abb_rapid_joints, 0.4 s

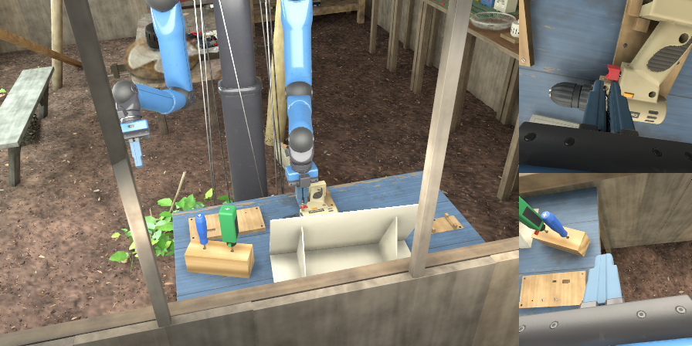R joints 26 -7 130 25 -86 149, 483 -303 1115, 68 15 -72, 21 -98 0, 0. L joints -5 4 93 0 -96 14, 458 178 912, 0 -1 -100, -14 99 -1, 8. Torso joints 833. Base. Camera 1677 48 1854, -83 0 -56, 5 100 -7
T_ROB_R: MoveAbsJ [25.5,-7.0,130.2,25.2,-86.0,149.3], vmax, fine, tool0;
T_ROB_R: g_MoveTo 0.0;
T_ROB_L: MoveAbsJ [-5.4,3.7,92.7,0.4,-96.5,13.7], vmax, fine, tool0;
T_ROB_L: g_MoveTo 7.9;
Set_torso [832.6];
Set_base [0.0,0.0,0.0];

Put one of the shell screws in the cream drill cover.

T_ROB_L: MoveAbsJ [-5.3,4.0,90.1,0.4,-94.2,13.6], vmax, fine, tool0;
T_ROB_L: g_MoveTo 0.4;
Set_base [-0.1,0.1,0.0];
